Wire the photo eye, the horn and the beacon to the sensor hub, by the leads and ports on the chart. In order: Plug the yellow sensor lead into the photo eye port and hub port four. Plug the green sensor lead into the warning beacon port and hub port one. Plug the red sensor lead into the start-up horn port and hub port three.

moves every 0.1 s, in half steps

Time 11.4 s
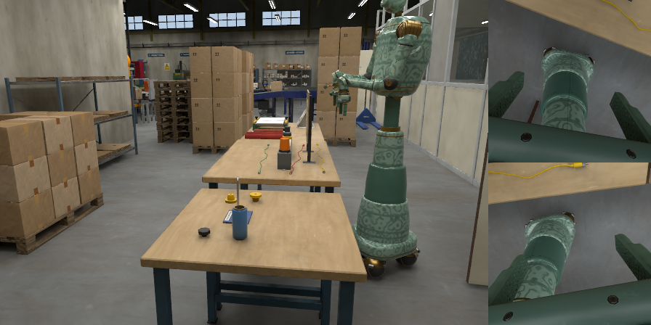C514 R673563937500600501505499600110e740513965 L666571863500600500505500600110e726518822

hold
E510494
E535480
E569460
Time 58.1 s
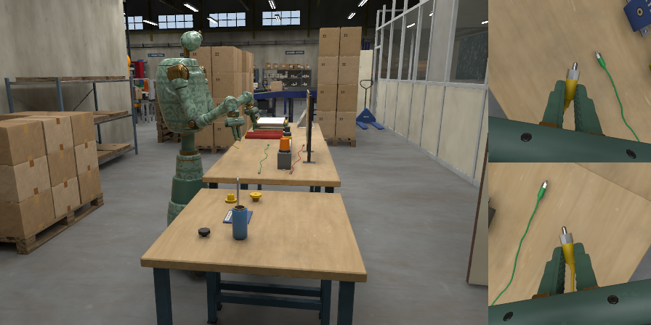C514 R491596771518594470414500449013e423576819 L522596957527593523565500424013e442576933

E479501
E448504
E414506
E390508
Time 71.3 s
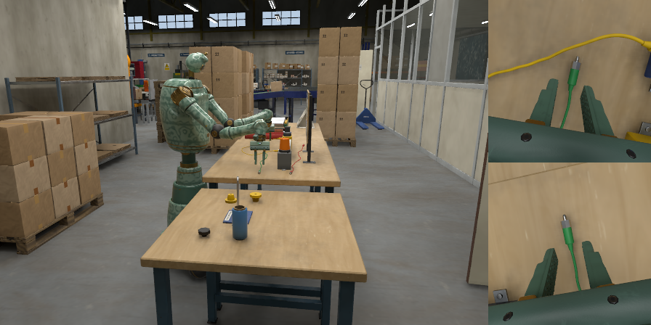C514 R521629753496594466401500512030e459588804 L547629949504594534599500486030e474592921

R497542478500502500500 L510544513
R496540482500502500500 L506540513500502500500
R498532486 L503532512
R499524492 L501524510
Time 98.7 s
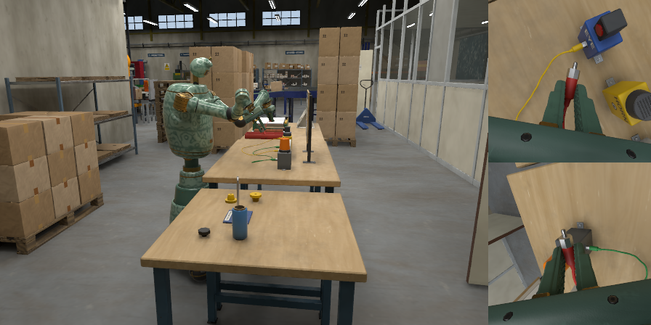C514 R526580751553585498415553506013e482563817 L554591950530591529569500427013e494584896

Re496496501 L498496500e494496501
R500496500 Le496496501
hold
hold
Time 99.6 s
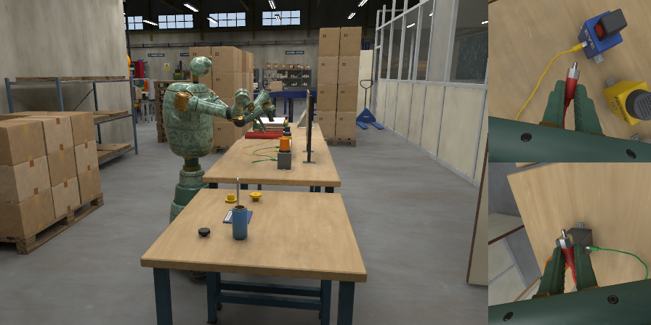C514 R526580751553585498415553506013e482563817 L554591950530591529569500427013e493583896

R497498496 L500498498
R495498493 L500500492 B500502502
R491498485500502500500 L501498484502502500500 B500504503
R488498482 L500500480 B500506505
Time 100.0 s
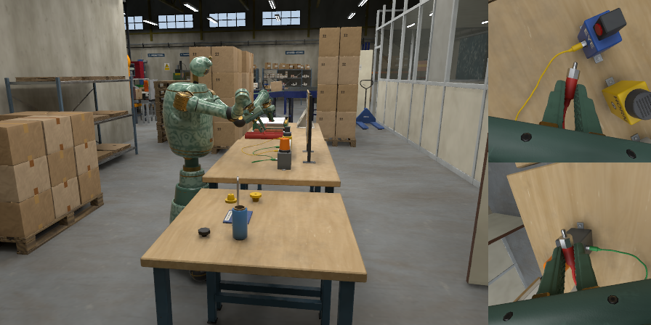C514 R526580751553585498415553506013e482563817 L554591950530591529569501427013e492583896

R483498477500502500500 L501500475500502500500 B500508506
R480498471500504500500 L502498469500504500500 B500510507
R478498465 L504498463500504500500 B500511508
R477498461498504500500 L503500459498504500500 B500512510
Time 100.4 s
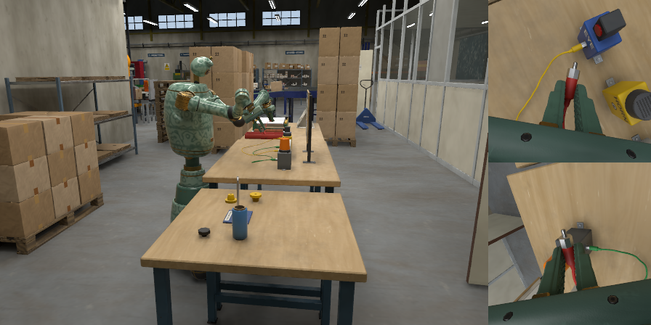C514 R526580751553585498415553507013e485562818 L555591950531590530568501427013e491583898

R475498458498504500500 L502500453498504500500 B500513511
R472498454500506500500 L504498449500504500500 B500514511
R471498452500506500500 L504498447500506500500e484510488 B500515512
R469498450500506500500 L504498445500506500500e486518498 B500516513
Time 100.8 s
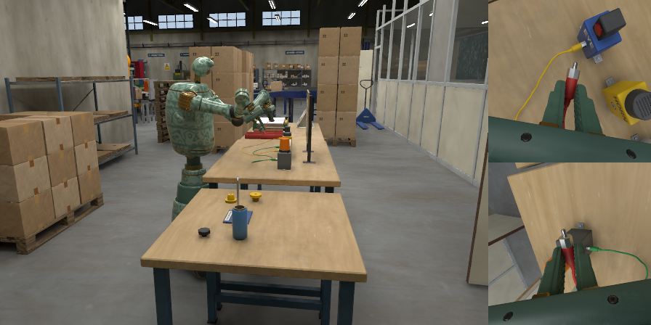C514 R526580751553585498415553507013e488561819 L555591950530591529569501427013e488583902

R467498450 L505500445500506500500e486518500 B500516513
R467498448500506498500 L505500443498506500500e488514497 B500517513
R468498445500506498500 L504498441498506500500e490512497 B500517513
R469498449498506500500 L504498441e490510497 B500516513
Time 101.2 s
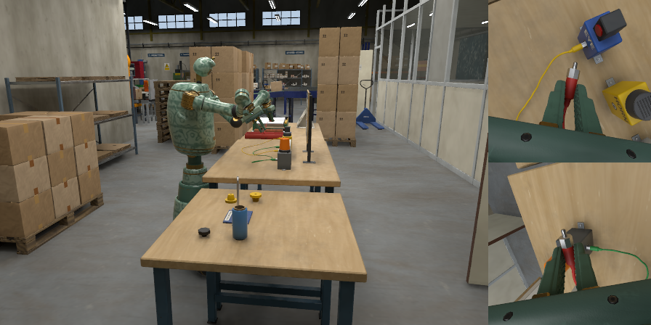C514 R526580751553585498416553507013e492559820 L554591950530591529568501427013e486587912

R469498451498506500500 L505500443500504500500e490508497 B500516513
R470500450 L504500446500506500500e492506497 B500515512
R473500454500504500500 L504498450500506500500e494504496 B500515511
R473498456500504500500 L503498452498504500500e496502496 B500514511
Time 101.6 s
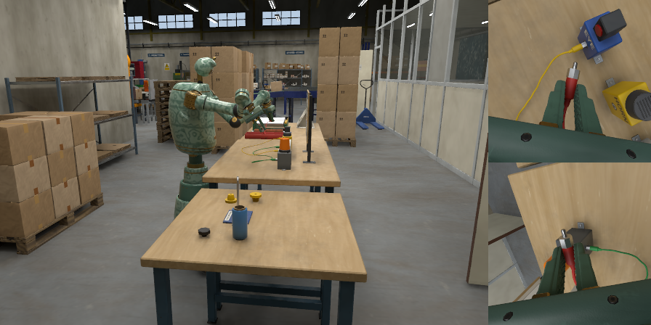C514 R526580751553585498415553506013e494559820 L555591950530591530569501427013e484588920

R476498461500504500500 L504498458498504500500e496502496 B500513510
R478498465500504500500 L502500462500504500500e498502498 B500511509
R481498469500504500500 L503498466500504500500e498502498 B500509507
R485500474 L501498472e498500498 B500508506
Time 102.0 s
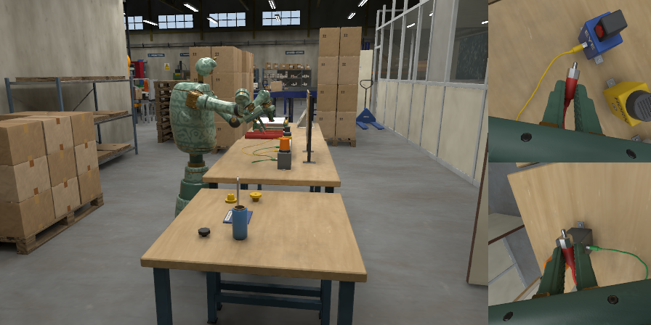C514 R526580752553585498415553506013e495558821 L554591951530591530569501427013e483589927

R487500478500502500500 L501498478e498498498 B500507505
R490498486 L500500486500502500500e498500498 B500505504
R494498492 L500500490e500502500
L500498494 B500501501
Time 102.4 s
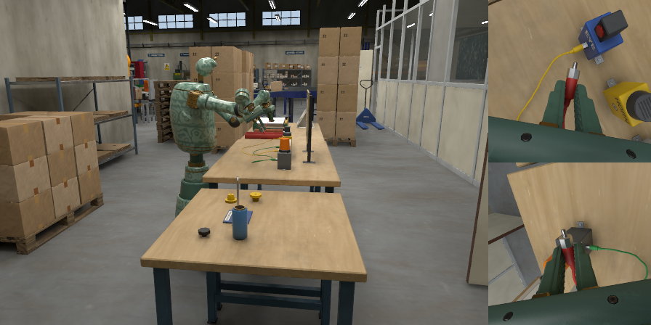C514 R526580752553585498415553506013e496558821 L554591951530591529568501427013e483589929

hold
hold
hold
hold
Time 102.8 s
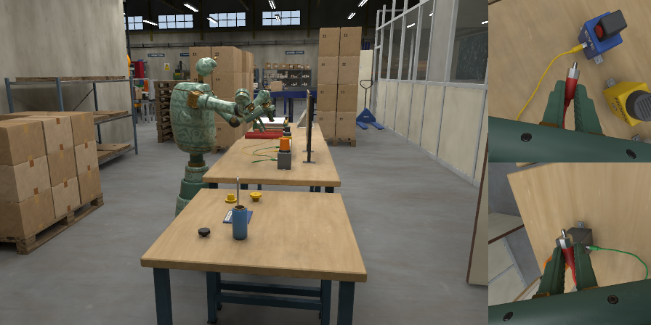C514 R526580752553585498415553506013e496558821 L554591951530591529569501427013e483588930

hold
hold
hold
hold
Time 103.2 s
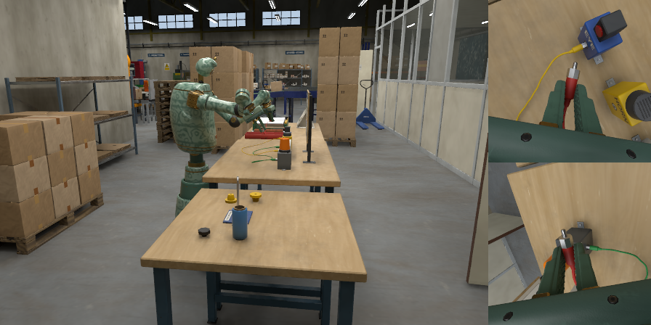C514 R526580752553585498415553506013e496558821 L554591951530591529569501427013e483588930

hold
hold
hold
hold
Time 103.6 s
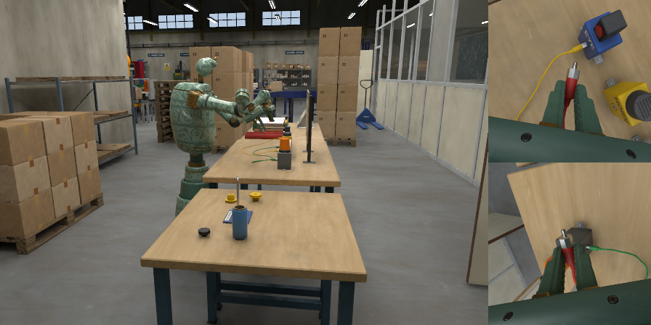C514 R526580752553585498415553506013e496558821 L554591951530591529569501427013e483588930

hold
Re494516494
Re488532486
Re486536484
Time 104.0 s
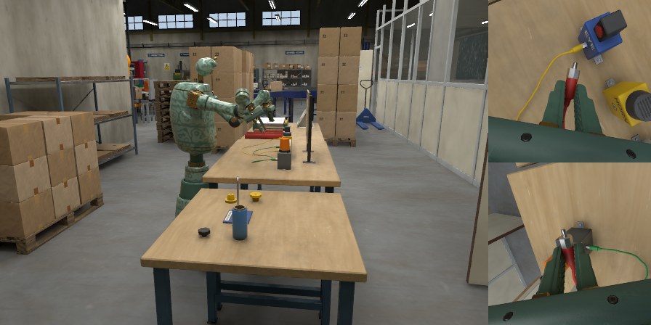C514 R526580752553585498415553506013e494561820 L554591951530591529569501427013e483588930

Re486532484
R498504506500498500500e488530492 L498500498500502500500
R498512516496494500500 L496504498500504500500
R499524532492486500500 L492512494500508500500
